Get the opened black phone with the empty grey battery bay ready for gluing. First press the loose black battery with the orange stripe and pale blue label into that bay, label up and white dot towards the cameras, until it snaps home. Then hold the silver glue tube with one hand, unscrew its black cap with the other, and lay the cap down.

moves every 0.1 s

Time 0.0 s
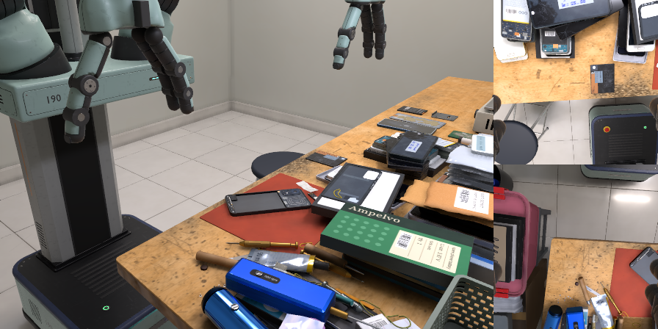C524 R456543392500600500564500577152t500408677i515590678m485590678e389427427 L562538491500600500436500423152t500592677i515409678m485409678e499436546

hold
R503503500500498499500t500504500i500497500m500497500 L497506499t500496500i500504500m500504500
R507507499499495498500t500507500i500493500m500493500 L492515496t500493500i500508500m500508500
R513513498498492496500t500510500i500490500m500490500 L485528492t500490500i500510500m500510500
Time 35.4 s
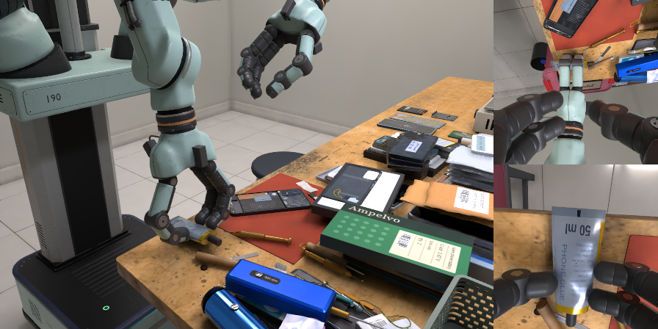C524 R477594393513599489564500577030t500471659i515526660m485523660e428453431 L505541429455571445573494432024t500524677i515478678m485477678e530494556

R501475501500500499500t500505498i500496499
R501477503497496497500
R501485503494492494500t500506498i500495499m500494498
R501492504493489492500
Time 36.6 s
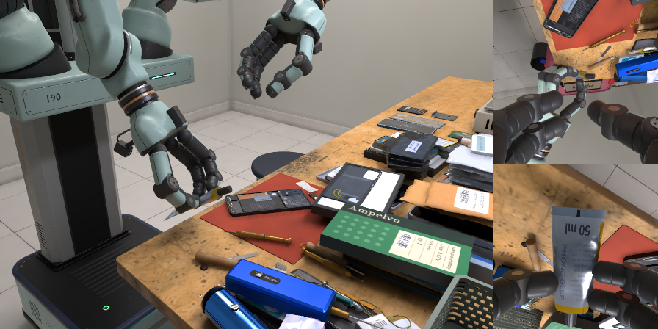C524 R480582398555580477524511596029t500472660i515525660m485523660e416442428 L505541429455570445573494432024t500524677i515478678m485477678e530494556

R501497504492486490500e491508482
R501497503492486490500e493510483
R502497504492487489500
R502497505492487489500 L498503497
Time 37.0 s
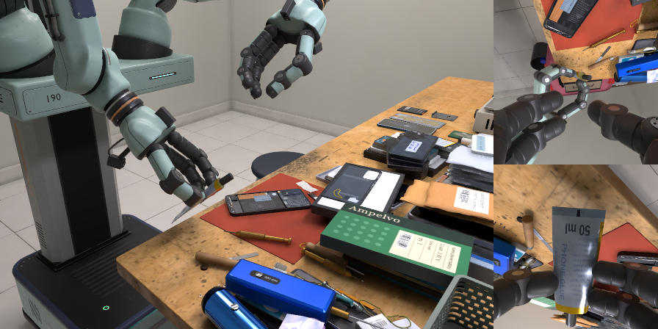C524 R481580400570568480508521597029t500472660i515525660m485523660e414445422 L505541429455570445573494432024t500524677i515478678m485477678e530494556

R501497504491487489500 L495507494
R501497504491487489500 L491511490
R502497504492486490500 L490514488
R502497503492486490500 L489516486
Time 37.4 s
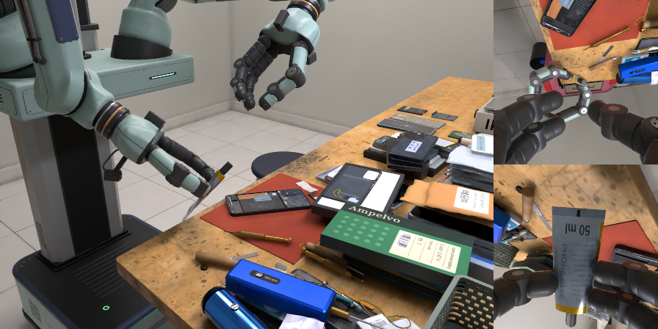C524 R482579402582555487492533594029t500472660i515525660m485523660e412452415 L502546425455571445573494432024t500524677i515478678m485477678e529496552

R502497503491487489500 L488515486
R502497504492487489500 L488515486
R502497503492487490500 L489515487
R502498502493489492500 L491512489
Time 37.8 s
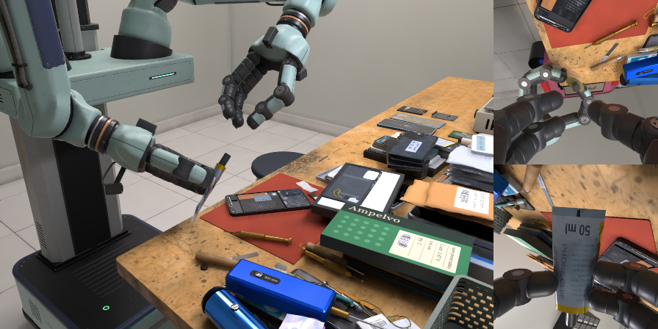C524 R483577403591542498481546587029t500472660i515525660m485523660e410459408 L497553419455571445573494432024t500524677i515478678m485477678e528499546

R501498502495492494500 L494509492
R500498501498496496500
hold
R500500500
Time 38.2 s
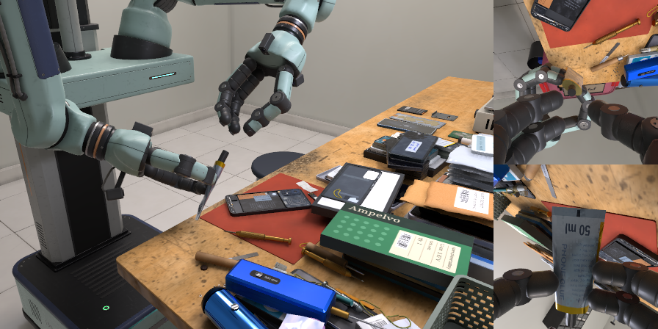C524 R483577404593537501479550584029t500472660i515525660m485523660e409462406 L495554417455571445573494432024t500524677i515478678m485477678e528501544

hold
L499501499
L497504496
L494509493
L490513489e497509487
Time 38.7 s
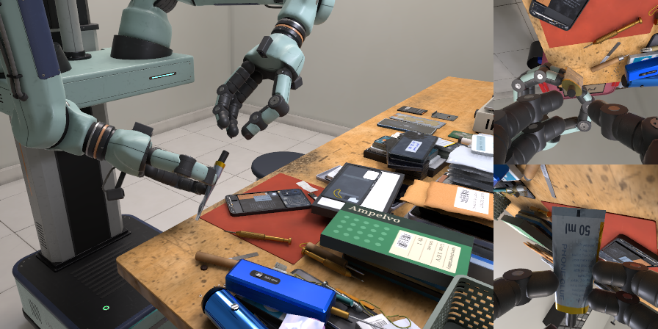C524 R483577404593537501479550584029t500472660i515525660m485523660e409462405 L494556416455570445573494432024t500524677i515478678m485477678e528502543

L488516487501500500500e496512485
L489516488
L492513490
L494509493
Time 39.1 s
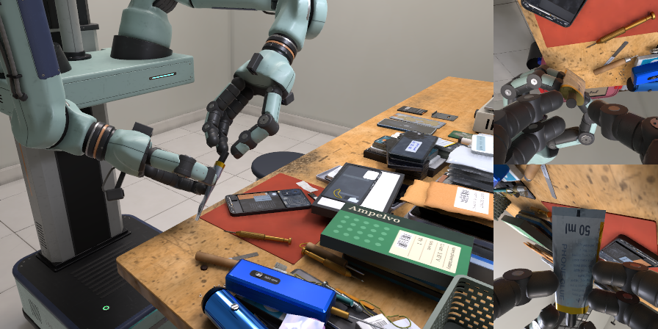C524 R483577404593537501479550584029t500472660i515525660m485523660e409462405 L490563411455571446573495432024t500524677i515478678m485477678e526506537

L496506495
L498503498
hold
Rt500511494i500493498
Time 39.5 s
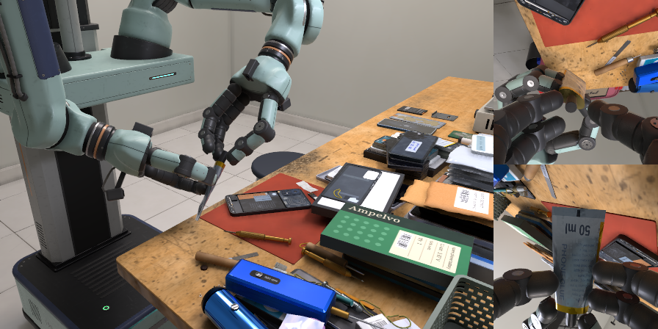C524 R483577404593537501479550584029t500472660i515525660m485523660e409462406 L489564409455571446573494432024t500524677i515478678m485477678e526507535

hold
L500500500t500498500i500501500m500501500
Lt500494500i500504500m500504500
hold
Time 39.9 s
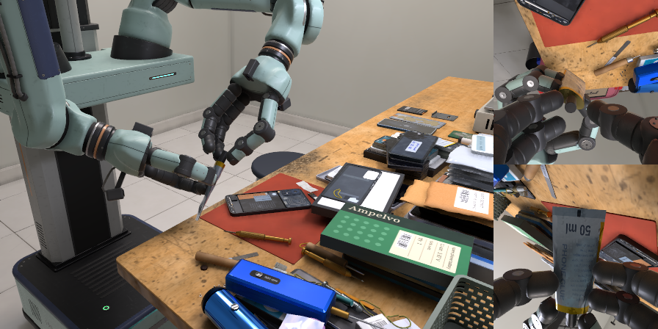C524 R483577404593537501479550584029t500472660i515525660m485523661e409462405 L489564409455571446573494432021t500522677i515478678m485478678e526507535

Lt500494500i500504500m500504500
Lt500494500i500505500m500504500
Lt500495500m500504500
Lt500494500i500499500m500504500
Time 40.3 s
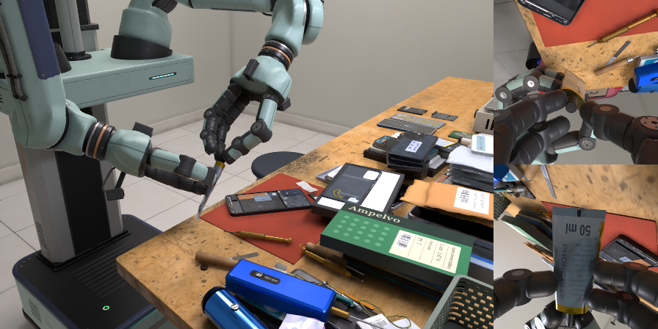C524 R483577404593537501479550584029t500472660i515525660m485523661e409462405 L489564409455571446573494432010t500515677i515482678m485483678e526507535

Lt500494500i500499500m500504501
Lt500495500m500504501
Lm500505500
Lt500499500m500506500
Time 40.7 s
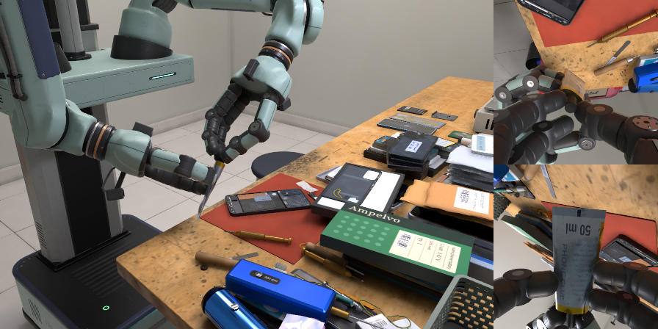C524 R483577404593537501479550584029t500472659i515525660m485523661e409462405 L489564409455571446573494432003t500510677i515481678m485488679e526507535

Lt500496498i500504499m500504499
Lt500488494i500510496m500508496
Lt500481490i500516494m500512493
Lt500480489i500517493m500513493
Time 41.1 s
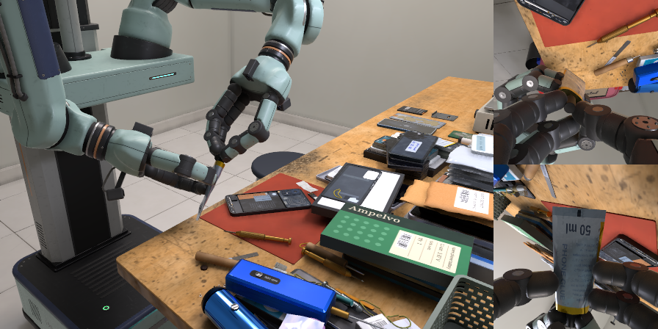C524 R483577404593537501479550584029t500472659i515525660m485523661e409462405 L489564409455571446573494432000t500507676i515482678m485494676e526507535

Lt500482490i500518493
Lm500509496
R500500500500500500500 Lt500483491
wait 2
Re500499500 L501500500509486511500e499481498
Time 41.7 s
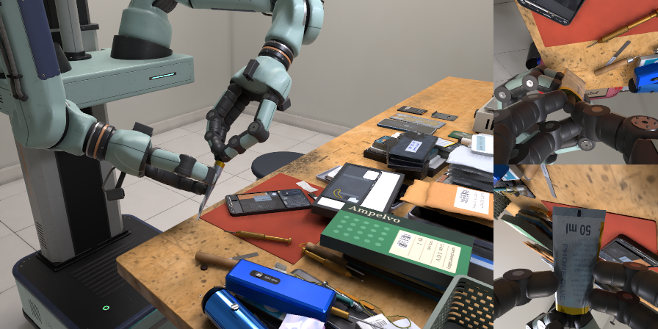C524 R483577404593537501479550584029t500472659i515525660m485523661e409462405 L489564409455571446575497433000t500506675i515482678m485496675e525507535

L502501500518472522500e497463495
L504501500522466526500
L504501500522465526500e496477495
L503502501522466525500e497484498
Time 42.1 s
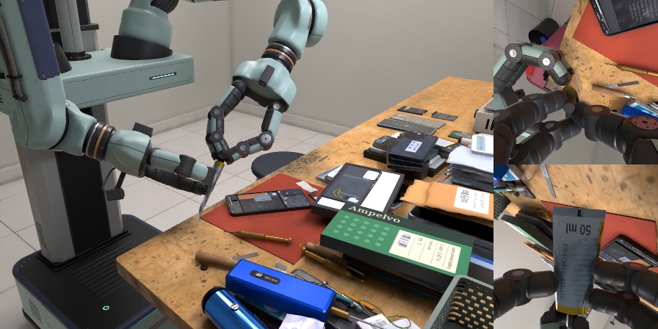C524 R483577404593537501479550584029t500472659i515525660m485523661e409463405 L490565409455571446589543482000t500506675i515482678m485496675e524495533

L502501502521466525500
L501501502521466526500
L501502502522466526500
L501502502522465526500
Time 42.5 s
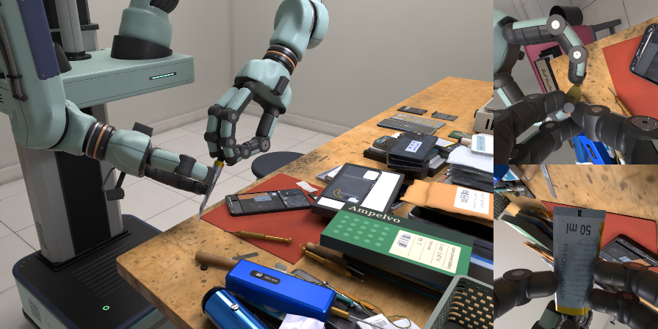C524 R483577404593537501479550584029t500472659i515525660m485523660e409462405 L491566410455571446561569540000t500506675i515482678m485496675e523489532

L501501503522465527500
L500501503522465527500
L500501503523465527500
R500500500 L498500503523464528500
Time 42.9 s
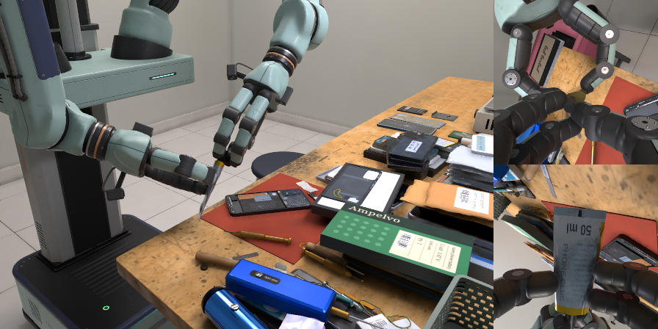C524 R483577404593537501479550584029t500472659i515525660m485523660e409462405 L491567411455571446501561579000t500506675i515482678m485496675e521483531

L498500503524462528500
L498500503525462529500
L497499502525462529500
L497499501524461529500
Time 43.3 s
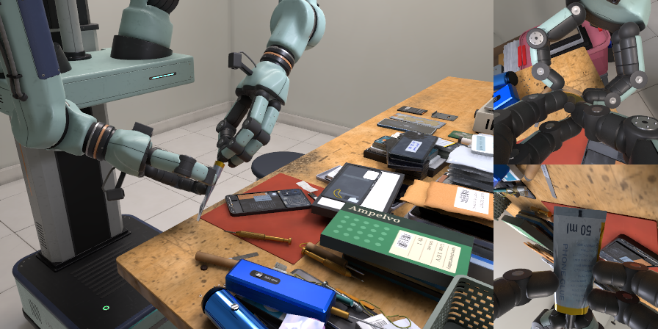C524 R483577404593537501479549584029t500472659i515525660m485523660e409462405 L489567413455571446437518576000t500506675i515482678m485496675e518475528

L497498501524461529500
L497498501525461530500
L497497500525461530500
L497497499525461529500
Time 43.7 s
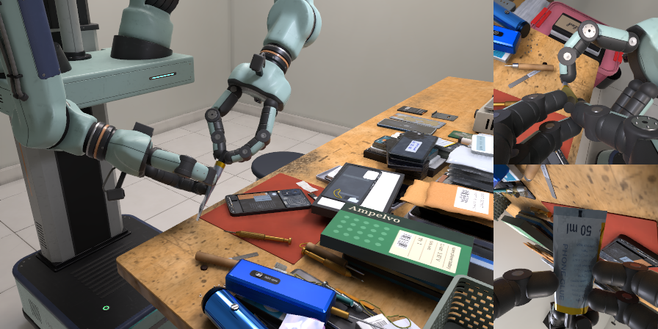C524 R483577404593537501479549584029t500472659i515525660m485522661e409462406 L488566413455571446411463525000t500506675i515482678m485496675e513467524

L498497499524462529500
L498497498524462529500
L499497498525461529500
L499497497525461529500t500484492i500519492
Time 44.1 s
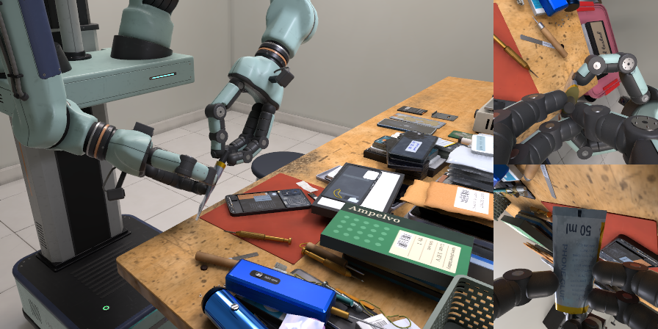C524 R483577404593537501479550584029t500472659i515525660m485523661e409462406 L487565412455571446439431460000t500506675i515482678m485496675e506461519

L500497497525461530500
L501498497524462530500
L502498497524462529500e485492487
L501499497524463528500
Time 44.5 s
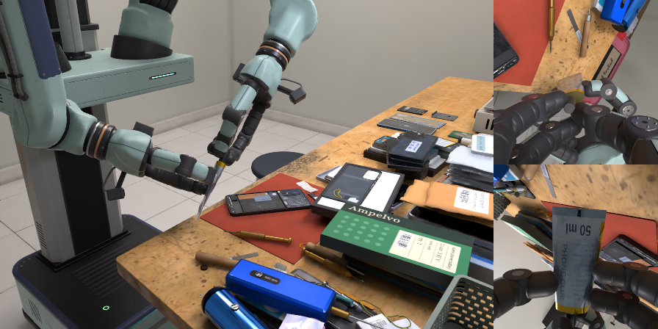C524 R483577404593537501479550584029t500472659i515525660m485523661e409462406 L488564411455571446505441419000t500506675i515482678m485496675e499456513

L502499497524463528500
L502500498524463528500
L503500498523464527500
L503500499522464527500
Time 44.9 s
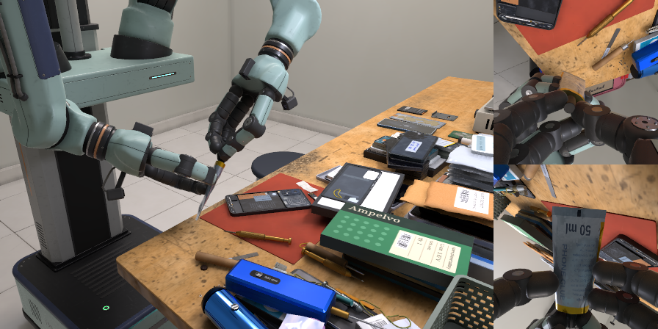C524 R483577404593537501479550584029t500472659i515525660m485523661e409462405 L489564410455571446565484425000t500506675i515482678m485496675e491454506

L503501499522465527500
L503501500523465527500
Rt500510495m500490495 L503500501521468524500
L502499501512481514500
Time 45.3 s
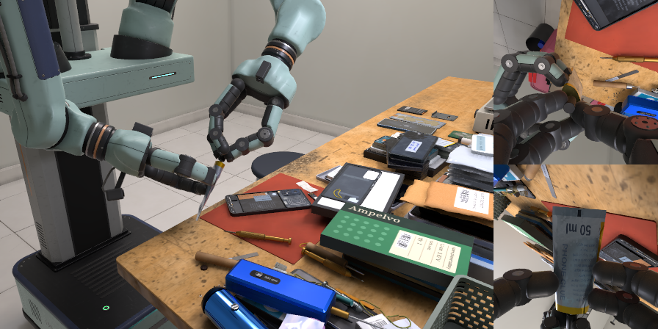C524 R483577404593537501479550584029t500472659i515525660m485523661e409462405 L490564410455571446589530466000t500506675i515482678m485496675e485454501

L500500501504493505500
L501501500
hold
L500499500
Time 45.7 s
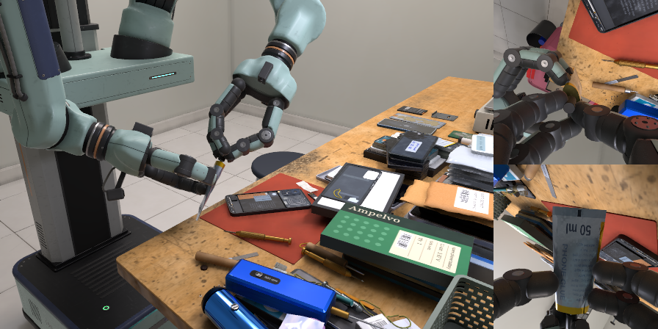C524 R483577404593537501479550584029t500472659i515525660m485523661e409462405 L490564410455571446589532469000t500506675i515482678m485496675e484454500

L501498502
L503495504
L506490508
L509487511500501499500
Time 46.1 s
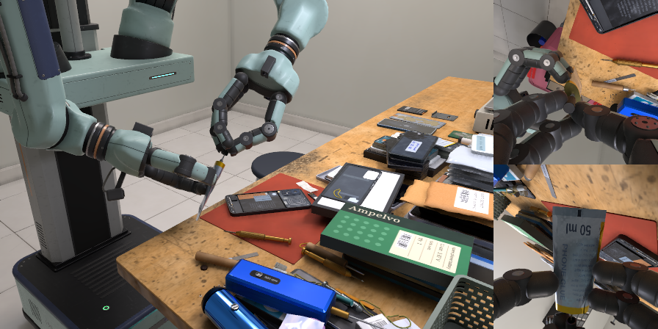C524 R483577404593537501479550584029t500472659i515525660m485523661e409462405 L492561412455571445589532469000t500506675i515482678m485496675e484452502

L512488515502503497500
L513493517504505495500
L513502518505508492500
R500500500500500501500 L512510518506511489500
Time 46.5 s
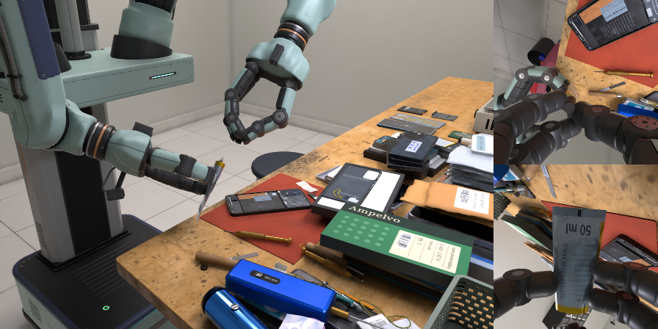C524 R483577404593537501479550584029t500472659i515525660m485523661e409462405 L498560420458578453589526462000t500506675i515482678m485496675e484448504

R502500498502502503500 L512514518507512488500
R505500495504505505500 L512513517508512488500
R509501493505508508500 L512513518508512487500
R511501492507510510500 L511513518507512487500
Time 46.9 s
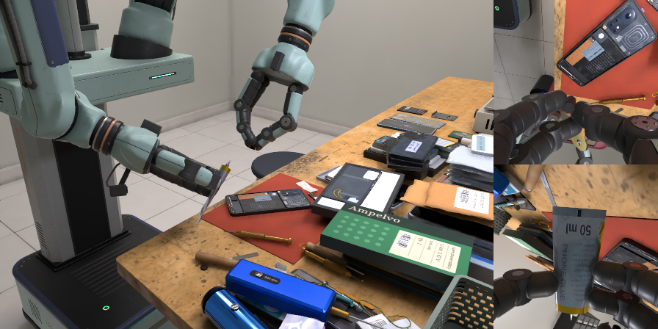C524 R486577401589545496482543589029t500472659i515525660m485523661e411459409 L503566427466589469585514449000t500506675i515482678m485496675e480449501

R511501491508511511500 L511514518507511488500
R511501490508512511500 L512514518508511488500
R512501490508512512500 L512514517508512487500
R512501490508512512500 L511513518507512487500e487501492
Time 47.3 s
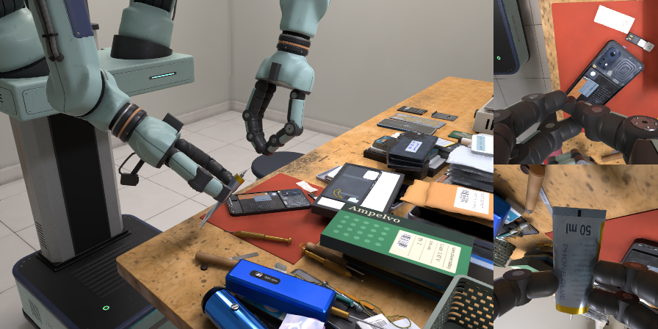C524 R491578397579560489492529595029t500472659i515525660m485523661e414452416 L508572436479596484576506436000t500506675i515482678m485496675e475450497

R512500490508512512500 L511514519507511487500e487501492
R511501490508511512500 L511514518508511487500e485502490
R512501490508511512500 L510515516508512487500e482504487
R511501489508512511500t500510496i500493498m500489494 L509516515507511488500
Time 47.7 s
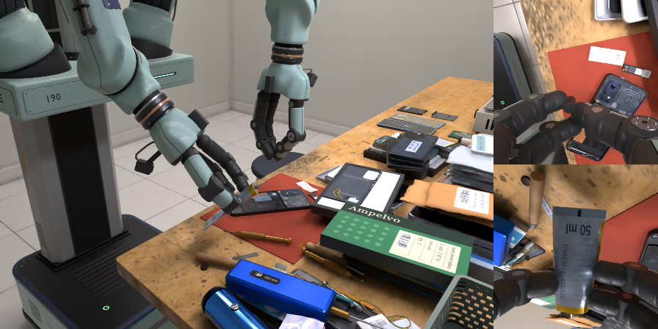C524 R495580392566574485504517599029t500472659i515525660m485523661e416448421 L513579443495600496565501424000t500506675i515482678m485496675e469451493

R512501490508512511500 L506518512505507492500
R512501489508511512500 L504519507503504496500
R512502489508511512500 L502521503t500485493i500520491
R511502488507511512500 L501520501500500499500
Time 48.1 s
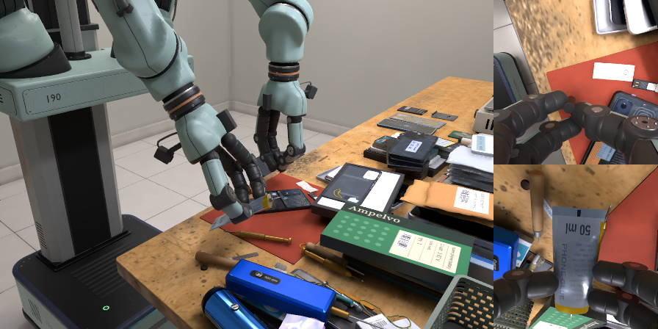C524 R500581388550585484519507598029t500472659i515525660m485523661e416450419 L515587446500600500561500421000t500506675i515482678m485496675e467455489

R511501489508511511500 L500516500
R511501490508511511500 L499512500
R509501491506509509500 L500506500
R507501495504506506500
